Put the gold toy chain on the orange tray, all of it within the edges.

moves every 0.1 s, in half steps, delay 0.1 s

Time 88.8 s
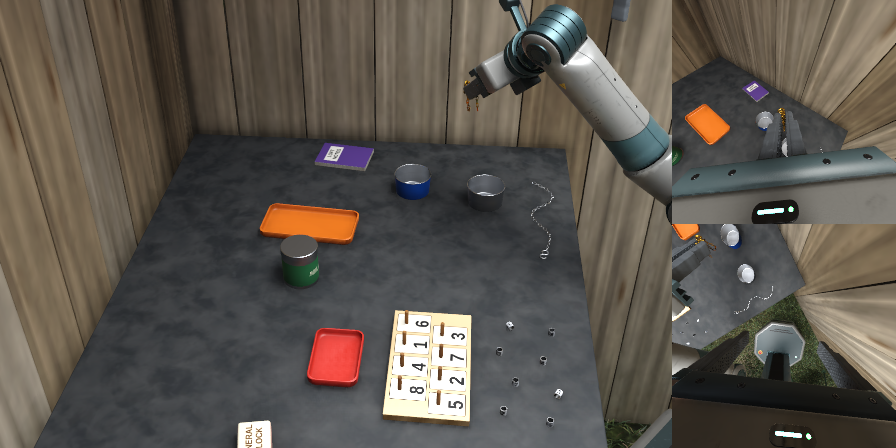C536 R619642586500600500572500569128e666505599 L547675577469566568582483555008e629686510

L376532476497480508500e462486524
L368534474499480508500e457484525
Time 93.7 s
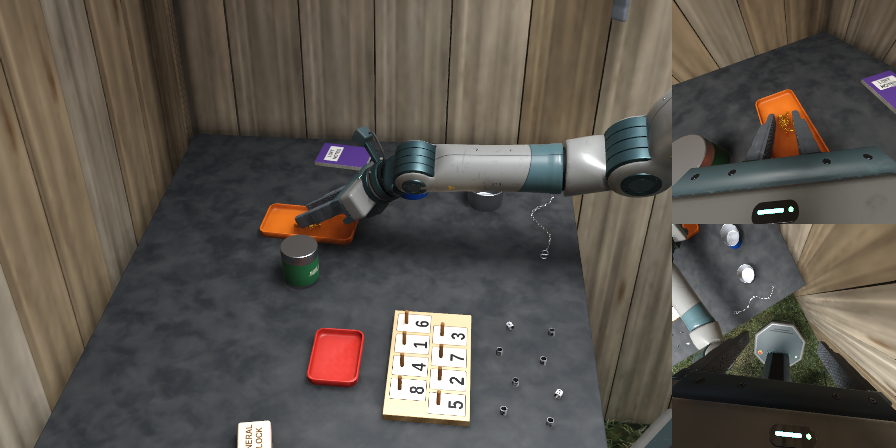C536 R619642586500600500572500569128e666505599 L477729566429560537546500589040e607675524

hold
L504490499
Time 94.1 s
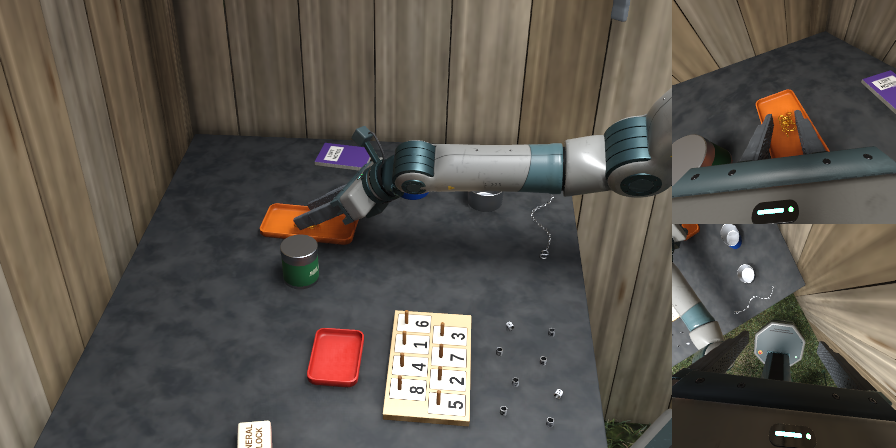C536 R619642586500600500572500569128e666505599 L477729565429561537546500589040e608675524

L522438489
L535414481
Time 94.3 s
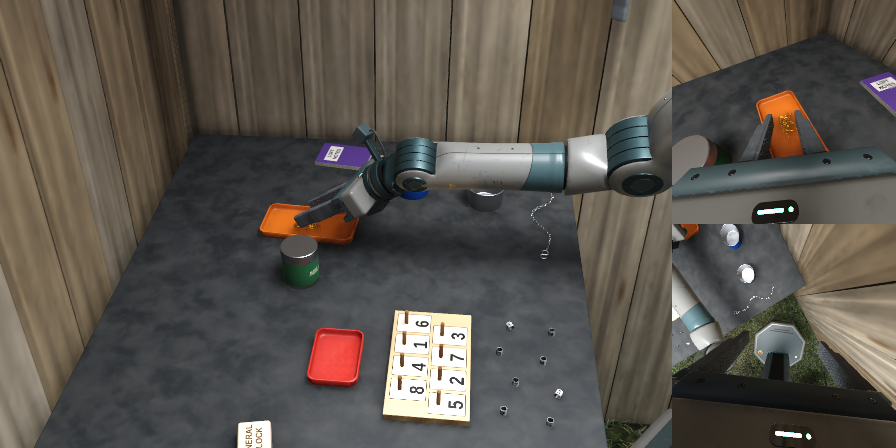C536 R619642586500600500572500569128e666505599 L478726565429561537546500589040e610675525

L549396476e548506518
L557388471e550508516
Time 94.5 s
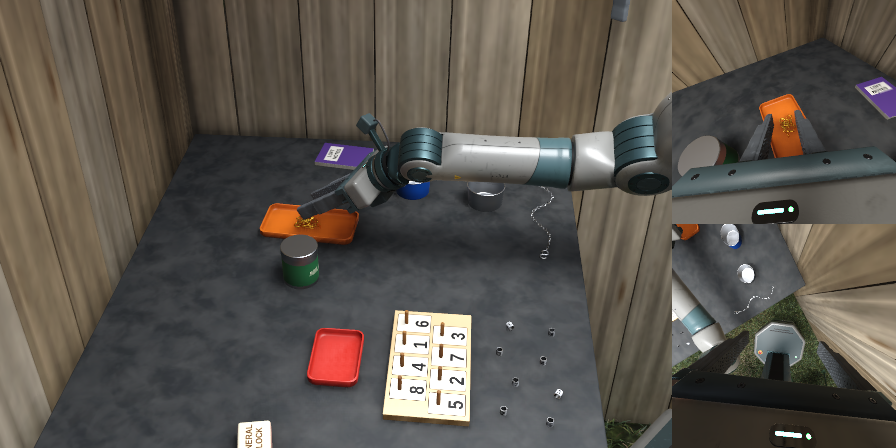C536 R619642586500600500572500569128e666505599 L480719564429560537546500589040e614676526

L559390471e544506515
L549410476e530508503
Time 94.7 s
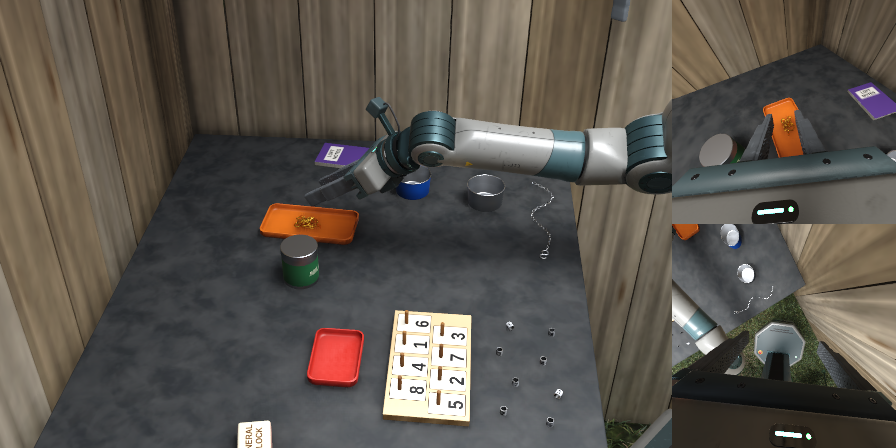C536 R619642586500600500572500569128e666505599 L485710561429560537546500589040e618677528

L537434482e519506497
L522462487e507504493
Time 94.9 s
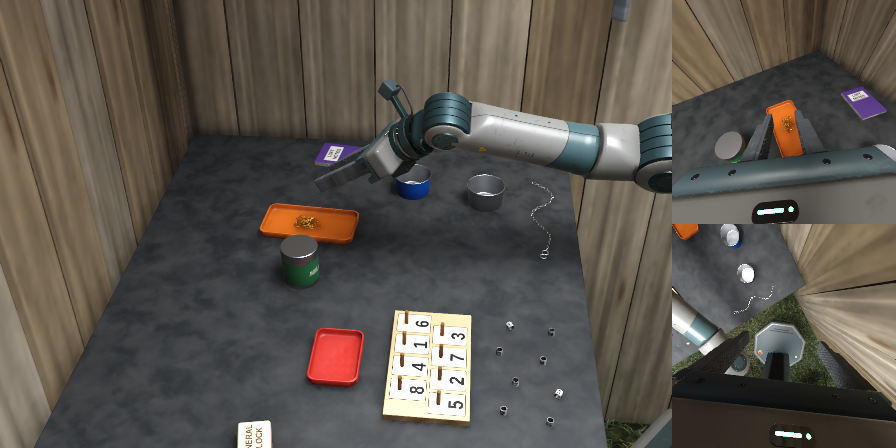C536 R619642586500600500572500569128e666505599 L489702559429560537546500589040e621678527

hold
hold
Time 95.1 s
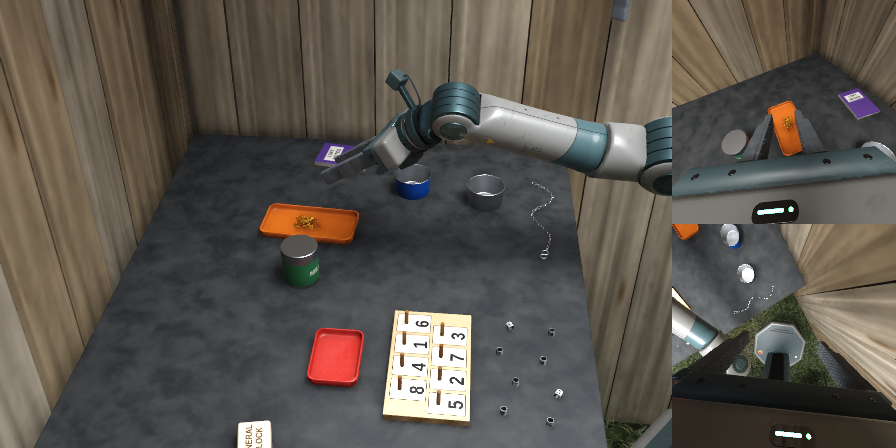C536 R619642586500600500572500569128e666505599 L491699558429560537546500589040e621678527

hold
hold
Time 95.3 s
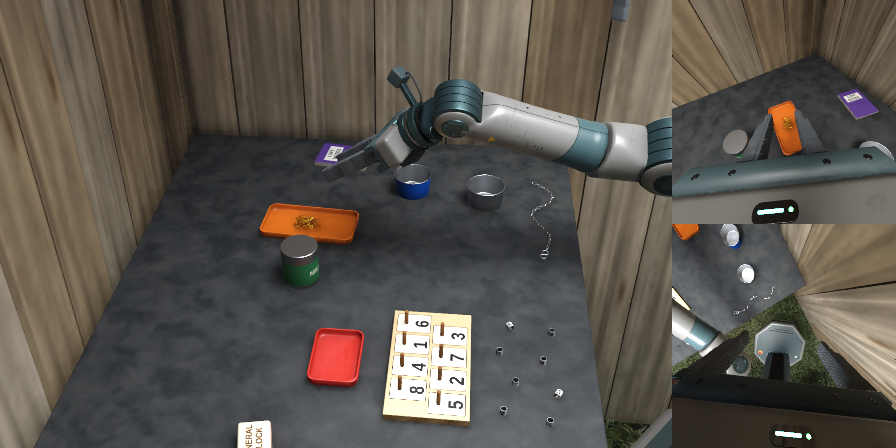C536 R619642586500600500572500569128e666505599 L491699558429561537546500589040e621678527

hold
hold
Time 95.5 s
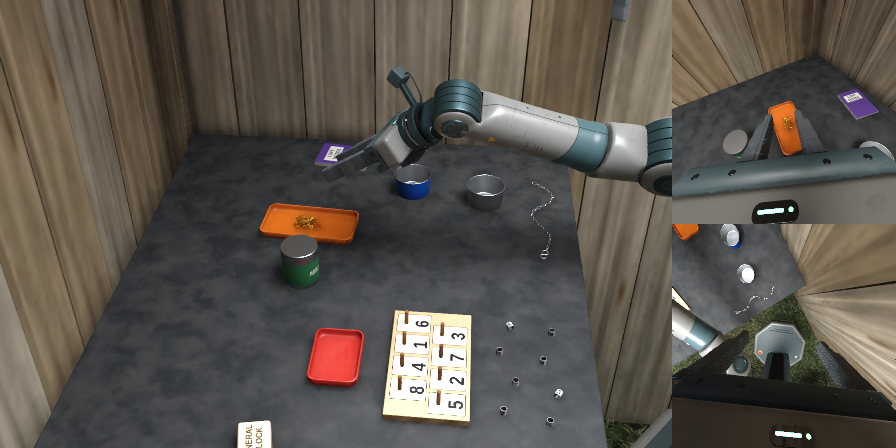C536 R619642586500600500572500569128e666505599 L491699558429561537546500589040e621678527

hold
hold
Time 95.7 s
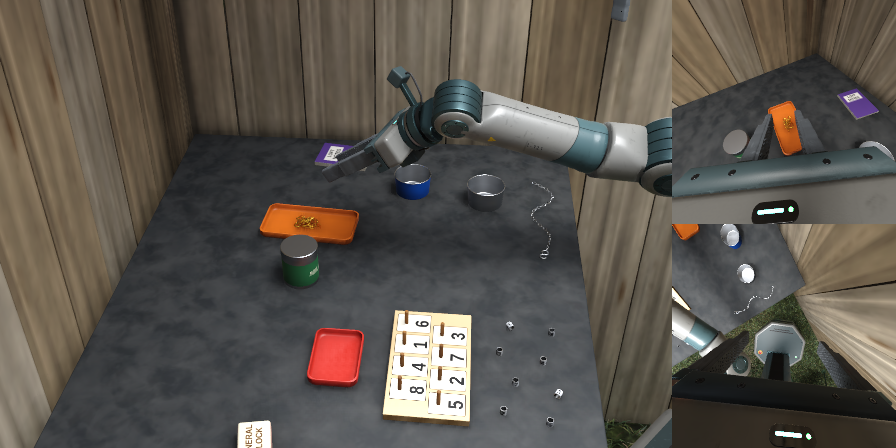C536 R619642586500600500572500569128e666505599 L491699558429561537546500589040e621678527

hold
hold
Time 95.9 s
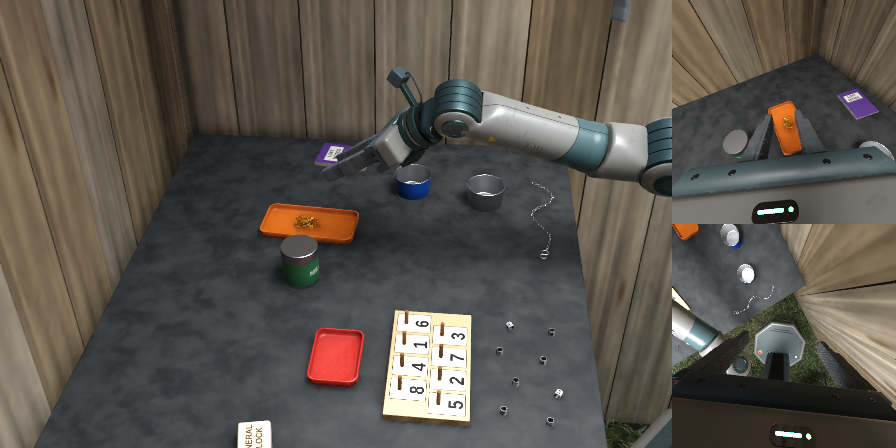C536 R619642586500600500572500569128e666505599 L491699558429561537546500589040e621678527

done
